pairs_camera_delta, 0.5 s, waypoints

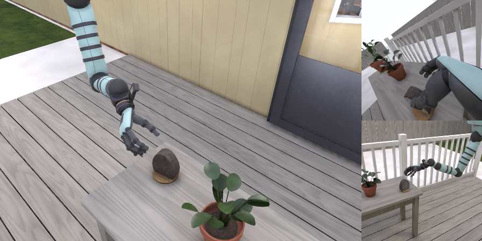R -103 66 939, 79 61 4, -40 56 -73, 67, tips 15 6 125, 24 87 126, 5 88 125, -14 87 122, -37 88 110. Camera 764, 1 -79 -61

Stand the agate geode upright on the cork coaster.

position x=-14 y=-20 z=-8 rotation rx=+0.0 ry=-0.1 rz=-0.1 grip=-1 thumb thumb_x=+0 thumb_y=+1 thumb_z=+0 index index_x=+0 index_y=+1 index_z=+0 middle middle_x=+0 middle_y=+1 middle_z=+0 ring ring_x=+0 ring_y=+0 ring_z=+0 little little_x=+0 little_y=+0 little_z=+0
